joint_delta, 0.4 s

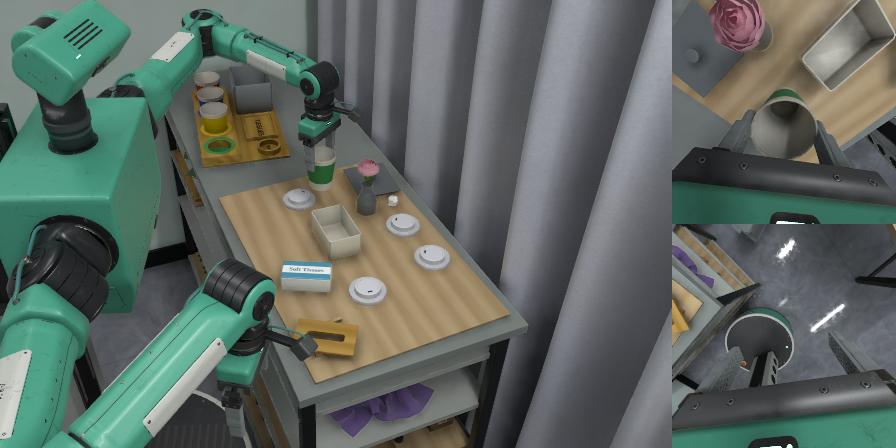R joints 121 85 -102 136 -74 102 -114, 355 -373 259, -1 0 -100, -23 -97 0, 110. L joints 101 75 -101 119 92 -88 8, 477 389 167, 1 0 -100, -59 -81 0, 71. Torso joints 626. Base. Camera 450 -998 1080, 4 78 -63, 100 -4 1

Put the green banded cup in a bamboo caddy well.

R500499500500500500500500 L493661515558482472401498 B500500500
